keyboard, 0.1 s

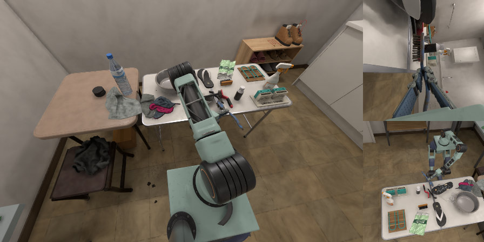R 317 685 537, 80 20 57, 7 -97 23, 9. Base. Camera 729, 0 83 55, 100 0 0

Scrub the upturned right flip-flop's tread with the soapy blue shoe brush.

> a6 r22 w5 x9
